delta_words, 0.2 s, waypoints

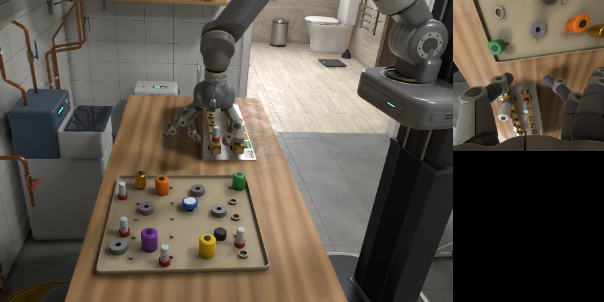R -11 536 1083, -2 100 4, -100 -2 9, 61, tips 0 -43 176, 30 123 159, 0 41 178, -30 123 159. Base. Camera 677, 3 47 88, 100 -6 0

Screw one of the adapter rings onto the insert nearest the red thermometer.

R left 11 down 21 near 30 tipnear 1 cw 9 open 1t500500500i500502498m500500500r500502498 B500500500
